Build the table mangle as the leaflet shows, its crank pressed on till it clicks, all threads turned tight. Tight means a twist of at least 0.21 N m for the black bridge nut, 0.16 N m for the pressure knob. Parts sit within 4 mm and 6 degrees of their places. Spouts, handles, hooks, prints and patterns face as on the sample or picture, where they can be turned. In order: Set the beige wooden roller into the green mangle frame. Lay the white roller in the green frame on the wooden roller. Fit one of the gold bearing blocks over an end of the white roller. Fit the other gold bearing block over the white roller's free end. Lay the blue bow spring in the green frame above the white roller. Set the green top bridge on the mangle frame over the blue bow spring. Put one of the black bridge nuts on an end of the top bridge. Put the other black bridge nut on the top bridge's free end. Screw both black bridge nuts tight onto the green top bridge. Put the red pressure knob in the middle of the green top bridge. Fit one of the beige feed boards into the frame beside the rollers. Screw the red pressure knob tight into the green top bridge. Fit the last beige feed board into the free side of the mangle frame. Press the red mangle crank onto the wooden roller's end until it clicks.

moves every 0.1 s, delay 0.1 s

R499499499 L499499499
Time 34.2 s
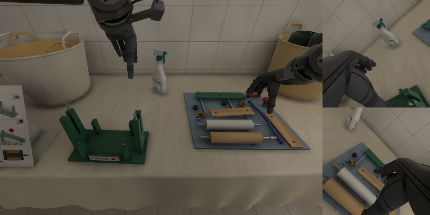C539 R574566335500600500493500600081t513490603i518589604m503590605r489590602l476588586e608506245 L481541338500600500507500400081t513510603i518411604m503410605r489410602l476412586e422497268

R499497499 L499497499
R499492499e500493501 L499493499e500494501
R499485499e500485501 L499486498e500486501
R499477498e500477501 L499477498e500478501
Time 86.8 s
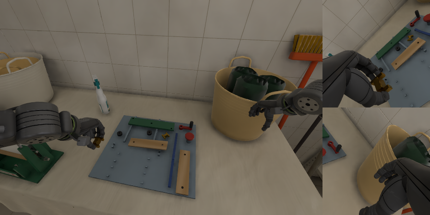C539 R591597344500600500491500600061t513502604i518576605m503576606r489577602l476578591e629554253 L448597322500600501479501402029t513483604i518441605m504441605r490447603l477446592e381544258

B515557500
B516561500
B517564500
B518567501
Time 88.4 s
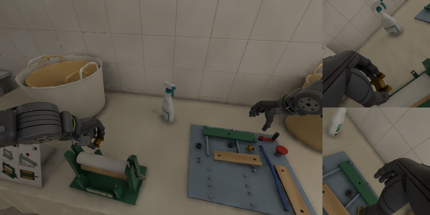C539 R592597344500600500491500600061t513502604i518576605m503576606r489577602l476578591e630554252 L448597322500600501479501402029t513483604i517441606m503441605r490447603l477446592e382544258

B509533500
B507526500
B505519500
B503512500
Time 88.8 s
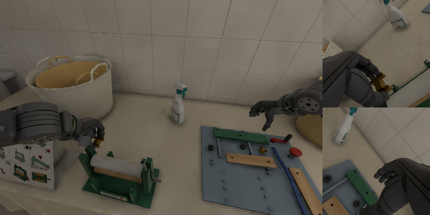C539 R592597344500600500491500600061t513502604i518576605m503576606r489577602l476578591e629554252 L448597322500600501479501402029t513483604i517441606m503441605r490447603l477446592e380544258

hold
hold
R502500499
hold
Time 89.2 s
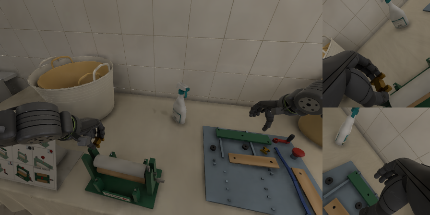C539 R592597344500600500491500600061t513502604i518576605m503576606r489577602l476578591e627554253 L448597322500600501479501402029t513483604i517441606m503441605r490447603l477446592e378544259

hold
hold
hold
hold
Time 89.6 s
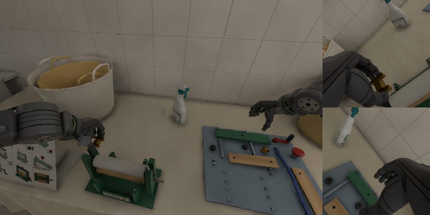C539 R592597344500600500491500600061t513502604i518576605m503576606r489577602l476578591e627554253 L448597322500600501479501402029t513483604i517441606m503441605r490447603l477446592e379544259

hold
R508506501500506500500t500505500i500496500m500495500r500496500l501495501
R516514503500512500500
R524522506500518500500t500505500i500496500m500495500r500496500l500495501
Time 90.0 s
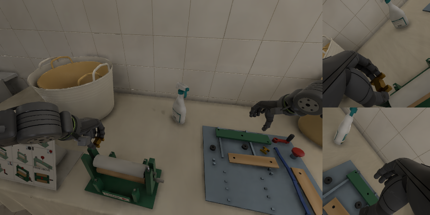C539 R593598344500600500494500600057t513504604i518574606m503573606r489575602l477575592e627554253 L448597322500600501479501402029t513483604i517441606m503441605r490447603l477446592e378544259

R530527507500521500500t500505500i500496500m500495500r500495500l500496500
R533529508500523500500t500504500i500496500r500495500
R534530509501525499500t500510499i500495499m500497499
R534530509501525499500t500501500i500499500m500499500
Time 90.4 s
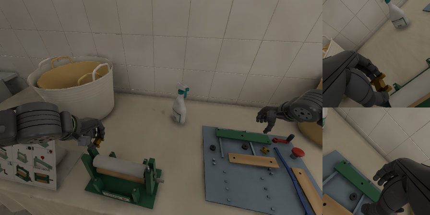C539 R603607347499600500518501598046t513510604i518569605m503568606r489569602l477570592e626555254 L448597322500600501479501402029t513483604i517441606m503441605r490447603l477446592e378544259

R534530509500525499500t500499500i500499500
R534530509500525499500m500501500
R534530509500525499500
R534530508501525499500
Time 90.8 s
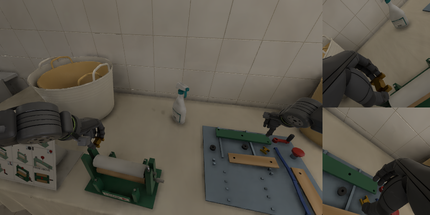C539 R614617351500600499546501589044t513511604i518567605m503567605r489568602l477570592e625555258 L448597322500600501479501402029t513483604i517441606m503441605r490447603l477446592e378544259

R534530508501525500500e492507523
R534531508501525500500e490509525
R533533509500525499500
R531541508500523499500
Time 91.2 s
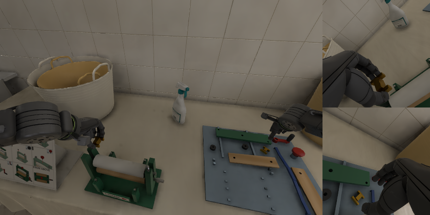C539 R625627354499600500569501573044t513511604i518567605m503568605r489568602l477570592e623556265 L448596322500600501479501402029t513483604i517441606m503441605r490447603l477446592e378543259

R526549507500520499500
R518551504500514499500
R510546502501508499500
R504531500
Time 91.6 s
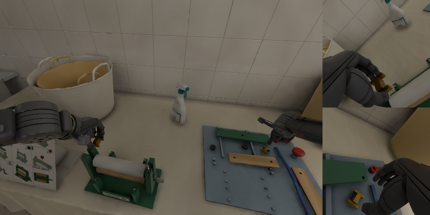C539 R634643356500600499583501556044t513511604i518567605m503568605r489568602l477570592e617561275 L448596322500600501479501402029t513483604i517441606m503441605r490447603l477446592e378543258

R501516499
hold
hold
hold
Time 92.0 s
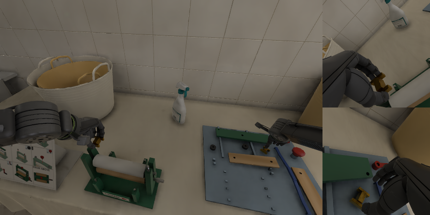C539 R635649356500600500583500555044t513511604i518567605m503568605r489568602l477570592e615565278 L448596322500600501479501402029t513483604i517441606m503441605r490447603l477446592e378543259

hold
hold
R499499499
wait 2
R499508499
R499517499500500501500
R499524498
R499524498
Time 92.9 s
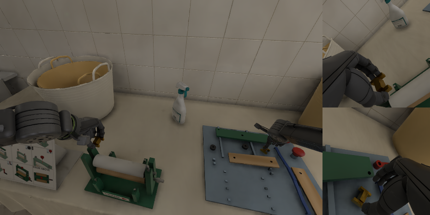C539 R634651356500600500583500555044t513511604i518567605m503568605r489568602l477570592e614566279 L448596322500600501479501402029t513483604i517441606m503441605r490447603l477446592e378543259

R499520498
R499515499
R499509499
hold
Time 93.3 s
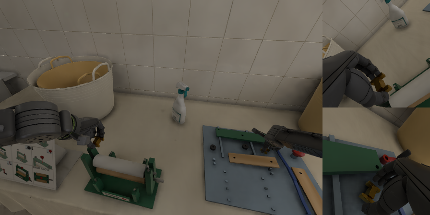C539 R634659356499600500583501555044t513511604i518567605m503568605r489568602l477570592e612570281 L448596322500600501479501402029t513483604i517441606m503441605r490447603l477446592e378543258

hold
hold
hold
Rt500506500i500495500m500495500r500494500l499494500
Rt500510500m500490500r500490500l499490500
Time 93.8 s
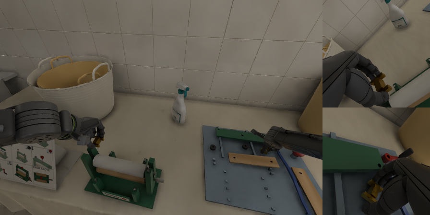C539 R634660356499600500583500555044t513511604i518567605m503568605r489568602l477570592e611571282 L448596322500600501479501402029t513483604i517441606m503441605r490447603l477446592e378543258

Rt500505500i500495500m500495500r500495500l500495500
Rt500504500i500495500m500495500r500495500l500495500
Rt500498500i500495500m501500500
Rt500503500i500499500m500499500r500496500l500496500
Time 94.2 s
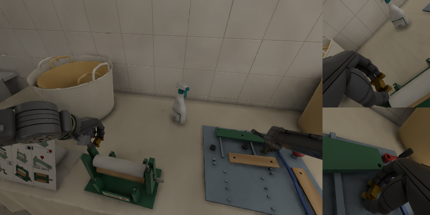C539 R634660356499600500583500555032t513517605i518561605m503561605r489560603l477561592e611571282 L448596322500600501479501402029t513483604i517441606m503441605r490447603l477446592e378543258

Rt501509498i500498499m500498499
Rt501515497i500496499m500497499
R500494499i500495499 L498500499500503500500
R500486499i500492499m500494499r500498500l500498500e502491500 L497501500500508501500
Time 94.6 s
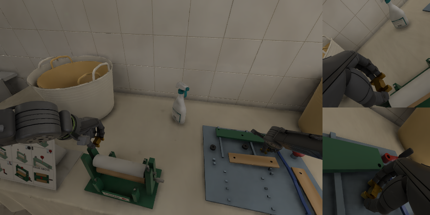C539 R634660356499600500583500555030t513519604i518561605m503561605r489557603l477558592e611571282 L448596322500600501479501402029t513483604i517441606m503441605r490447603l477446592e378543258

R500476499 L494502500499514502500
R499467499 L492502501499519502500
R495459497499498500500t501512497 L491503501499522502500
R487450495499495500500 L490503502499524502500
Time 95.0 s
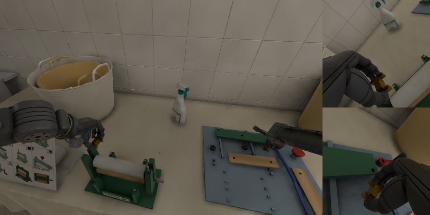C539 R634653356499600500583500555029t513519604i518561606m503561606r489555603l477556592e613567280 L446598322498600499464499407029t513483604i517441606m503441605r490447603l477446592e377545257

R475452492498489500500 L490503501499524502500
R462462488498483499500 L490503501499524503500
R452474485497478499500 L490503501499524503500
R447482484497476500500e509491484 L491503502499525503500e500501501
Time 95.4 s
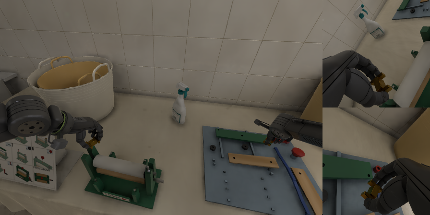C539 R626639354500600498576501565029t513519604i518561606m503561606r489555603l477556592e619561273 L443599323495600499440496420029t513483604i517441606m503441605r490447603l477446592e376546254

R445485484497475500500e507492488 L491503502499525502500e502500504
R444486483497474500500 L491503502499525503500
R444486483496474500500 L490503502498524503500
R444486482496474500500 L490504501498524503500
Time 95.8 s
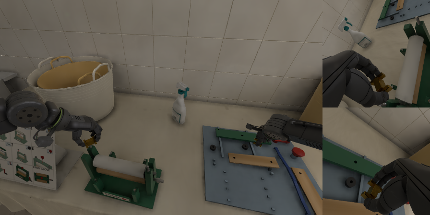C539 R608634348502600495554503584029t513519604i518561606m503561606r489555603l477556592e622558267 L440600324491600499420493441029t513483604i517441606m503441605r490447603l477446592e376546255

R444486483496475500500 L491503502499524503500
R444486483497475500500 L491504502499525503500
R444486483497475500500e497495505 L491503502499525503500
R444486482496474500500e495493509 L491503501498524503500
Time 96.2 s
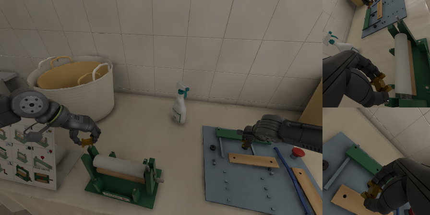C539 R590629343505600492529506596029t513519604i518561606m503561606r489555603l477556592e622557266 L437602325488599500407489465029t513483604i517441606m503441606r490447603l477446592e377547258

R444486482496474500500e495492510 L491503501498524502500
R444486482496474500500e492492515 L491504501499524503500
R444486483496474500500e491491517 L491503501499524503500
R444486483496474500500 L491503501499524503500
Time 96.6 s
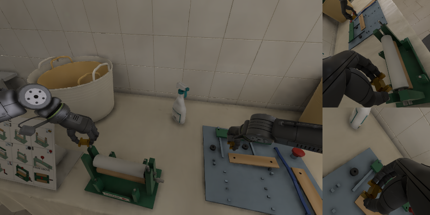C539 R572625338508599490500510600029t513519604i518561606m503561606r489555603l477556592e621555268 L434603326485599502401486492029t513483604i517441606m503441606r490447603l477446592e379548262

R444486483497475501500 L491503501498523502500
R444486483497475501500 L492502501499520502500
R444486482497475500500 L494502500499515502500t502487498i500509498
R444486482496474500500e479486528
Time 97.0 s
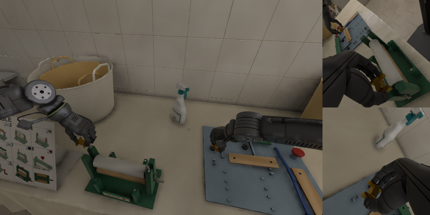C539 R554621332511599489472514595029t513519604i518561606m503561606r489555603l477556592e618552275 L431605326484599504403483517029t513483604i517441606m503441606r490447603l477446592e382549266

R444486482496475500500e475485530 L499500499
R445486482496475500500t500512497e473486530
R445486482497475500500e470486530
R445486482497475500500e467486530
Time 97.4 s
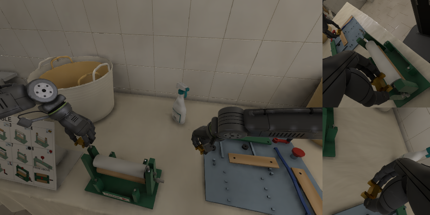C539 R536616327515598489446518582029t513519604i518561606m503561606r489555603l477556592e610548284 L431605326483598505404482522029t513483605i518441606m503441605r490447603l477446592e382549267

R445486482497475500500e465486529
R445486483496475500500e463487528
R445486483496475500500e460489527
R445486482497475500500e459490525 Lt500487497m500505498
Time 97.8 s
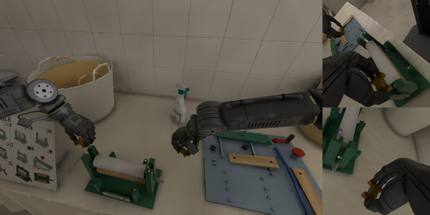C539 R518612322519598490425521563029t513519604i518561606m503561606r489555603l477556592e599543294 L431605326483598505404482522029t513483605i518441606m503441605r490447603l477446592e383549267

R445486482497475500500e456493524
R446486482497475500500e455495522
R450487483497476501500e457496518
R456489485497479501500
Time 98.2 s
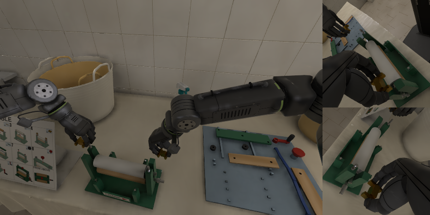C539 R499608316522597492411524538029t513519604i518561606m503561606r489555603l477556592e585540302 L431605326483598505404482522029t513483605i518441606m503441605r490447603l477446592e383549267

R468491488498485501500
R482495492
R493497496
hold
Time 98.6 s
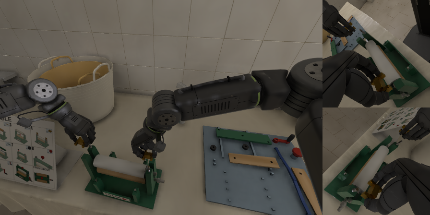C539 R489605313523597494406524522029t513519604i518561606m503561606r489555603l477556592e574539306 L431605326483598505404482522029t513483605i518441606m503441605r490447603l477446592e383549267

hold
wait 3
R502500499
R503500499 L502499498
hold
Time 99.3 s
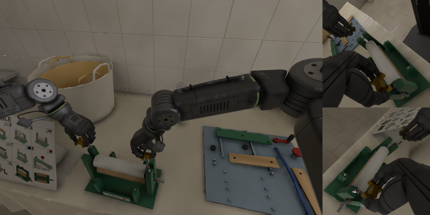C539 R489605313523597494405524522029t513519604i518561606m503561606r489555603l477556592e574539306 L431605326483598505404482522029t513483605i518441606m503441605r490447603l477446592e383549267

hold
hold
hold
R502507499500499501500 L501507499
R502515499 L502515499e502503504
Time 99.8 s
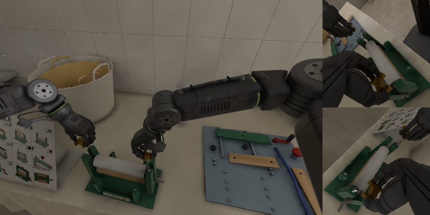C539 R489605313523597494405523522029t513519604i518561606m503561606r489555603l477556592e574539306 L431605326483598505404482522029t513483605i518441606m503441605r490447603l477446592e383549267

R502521499501498502500 L502521500e503505506
R502523499 L502523500e502505504
R502523499502498502500 L501523500
R503522499 L501522499500501499500
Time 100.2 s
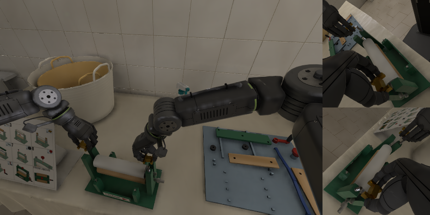C539 R490611313521598495405522521029t513519604i518561606m503561606r489555603l477556592e574543307 L431611326483598505404482522029t513483605i518441606m503441605r490447603l477446592e383550268

R502515499 L501515499
hold
R501502499500500501500 L502502498501500500500
hold
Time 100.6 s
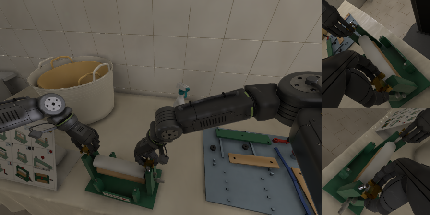C539 R490617313520598496404521520029t513519604i518561606m503561606r489555603l477556592e575546307 L431617326484599505404483523029t513483605i518441606m503441605r490447603l477446592e383553269

hold
L501498499
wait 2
Rt500512498i499492498m501494498 L501498500
hold
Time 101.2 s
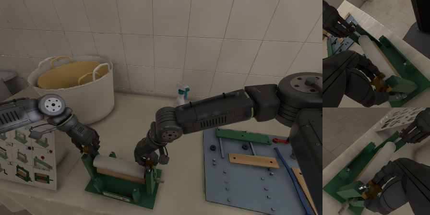C539 R490617313520598496404520520029t513519604i518561606m503561606r489555603l477556592e575547307 L431617326484599505404483523029t513483605i518441606m503441605r490447603l477446592e383553268

hold
hold
R501502498501500500500 L501501500500499501500
R500504498502501501500 L502503500500498502500
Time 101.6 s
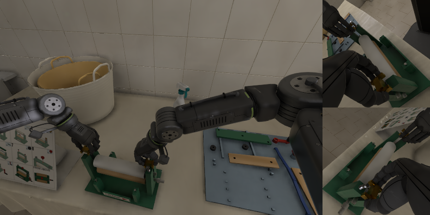C539 R490617313520598496404520520029t512518604i517560605m504560605r489555603l477556592e575547307 L431617327484599505404483523029t513483605i518441606m503441605r490447603l477446592e383553269

R500506498 L502505500
R501505498 L501505500
R502504499501500501500 L500504500
R503502499
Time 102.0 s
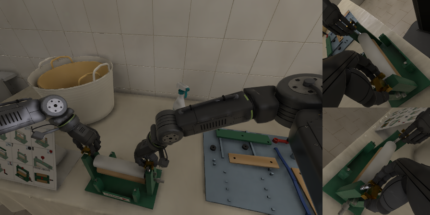C539 R490619313519598497404519521029t512518604i517560605m504560605r489555603l477556592e575547307 L431618327482598505404481521029t513483605i518441606m503441605r490447603l477446592e384553269

R504501499501500502500 L499501499499500499500
R504501498501500503500 L499500499
R504501498501500506500 L498500499499500498500
R504502498502500509500 L499500500499500497500
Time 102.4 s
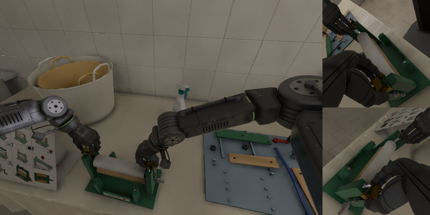C539 R490620313517599498404517521029t512518604i517560605m504560605r489555603l477556592e576548307 L431619327483598504404482521029t513483605i518441606m503441605r490447603l477446592e384553269

R504504498502500511500 L499501500499500494500
R503505498502500510500 L498502500498500491500
L498504499498500490500
R502502499501500503500 L498504499498500491500
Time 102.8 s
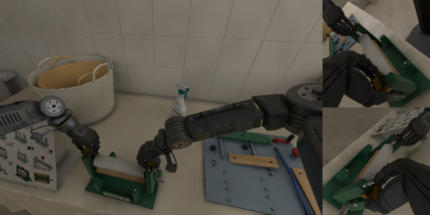C539 R491621313506600500403506521029t512519604i517560605m504560605r489555603l477556592e582552305 L430620327489599503403488521029t513482605i518441606m503440605r490447603l477446592e383555269

Rt502512497 L499503499
Lt500487497i499509497m501505499r500501499
hold
hold
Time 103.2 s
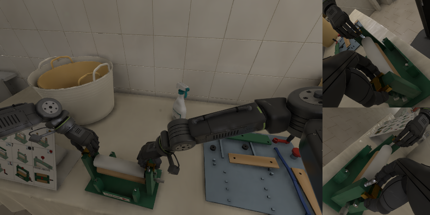C539 R491622313504600501402503521029t513519604i517560605m504560605r489555603l477556592e583553305 L430621327497600501402497522029t512482605i518441606m504440605r490446602l477446592e383557269

hold
hold
R500503498500501500500 L501503499500500502500
R500506498499502499500 L502507499501500504500
